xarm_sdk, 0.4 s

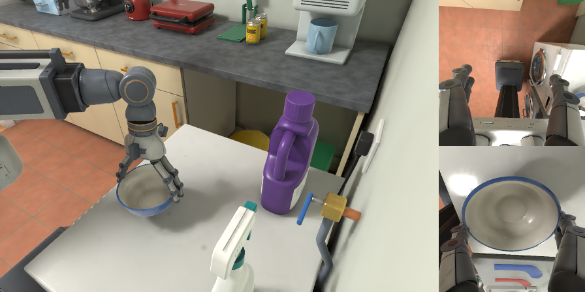R 263 -525 80, -21 -4 -98, 17 -98 0, 126, tips 0 -78 143, 12 77 144, -12 77 145. L 581 -15 343, 0 0 -100, 0 -100 0, 126, tips 0 75 145, 12 -74 147, -12 -74 147. Camera -17 -896 574, 64 40 -65, 50 -86 -3
right.set_servo_cartesian([263.4, -524.9, 79.6, -179.9, 12.1, 10.1])
right.set_gripper_position(850)
right.move_thumb(0.0, -78.4, 143.4)
right.move_index(11.5, 76.7, 144.5)
right.move_middle(-11.5, 76.9, 144.8)
left.set_servo_cartesian([580.7, -14.8, 343.2, -179.9, 0.1, 0.0])
left.set_gripper_position(850)
left.move_thumb(0.0, 75.2, 145.4)
left.move_index(11.5, -74.1, 146.5)
left.move_middle(-11.5, -74.1, 146.5)

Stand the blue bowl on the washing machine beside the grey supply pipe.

right.set_servo_cartesian([269.3, -565.0, 80.0, -180.3, 11.9, 18.0])
right.set_gripper_position(828)
right.move_thumb(0.0, -51.9, 151.1)
right.move_index(11.5, 55.3, 151.3)
right.move_middle(-11.5, 57.2, 151.3)
left.set_servo_cartesian([580.7, -14.9, 343.1, -180.0, 0.0, 0.0])
